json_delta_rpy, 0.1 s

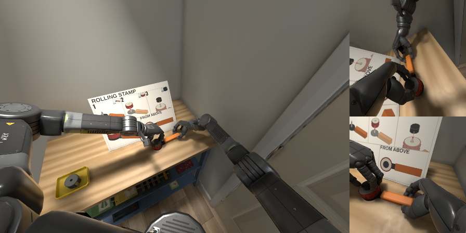R 535 110 19, -37 43 -83, 76 65 0, 23, tips 15 28 124, 23 65 125, 6 66 125, -11 43 56, -22 42 50. L 445 207 52, 0 0 -100, -80 59 0, 37, tips 15 -21 124, 24 -73 125, 6 -72 125, -10 -40 66, -22 -39 60. Base. Camera 72 20 660, 68 15 -71, 22 -98 0

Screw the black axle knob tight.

{"right": {"grip": 0.07}, "left": {"rotation": {"roll": 0.0, "pitch": 0.1, "yaw": 7.8}}}
